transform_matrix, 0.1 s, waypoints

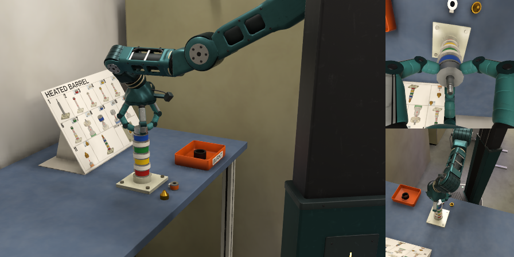R 394 424 170, 0 0 -100, -58 82 0, 36, tips 0 -27 136, 23 13 136, -23 13 136. Base. Camera -1011 436 652, 94 -11 -32, -12 -99 0
matrix: -0.816 -0.579 -0.001 0.394 -0.579 0.816 0.004 0.424 -0.002 0.003 -1.000 0.170; gripper: 0.036; thumb: 0.000 -0.027 0.136; index: 0.023 0.013 0.136; middle: -0.023 0.013 0.136
base: 0.000 0.000 0.000

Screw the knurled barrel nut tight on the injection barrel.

matrix: -0.790 -0.614 -0.001 0.393 -0.614 0.790 0.003 0.424 -0.001 0.003 -1.000 0.170; gripper: 0.039; thumb: 0.000 -0.029 0.136; index: 0.024 0.014 0.136; middle: -0.024 0.014 0.136
